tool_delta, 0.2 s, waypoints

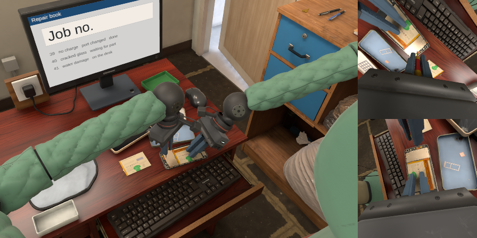R 73 803 648, -62 74 -25, -38 0 93, 13. L -8 767 628, -1 100 1, -54 0 -84, 13. Base. Camera 824, 3 71 70, 100 -4 0

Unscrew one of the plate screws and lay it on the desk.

R496499505500499500500 L500500498500500468487
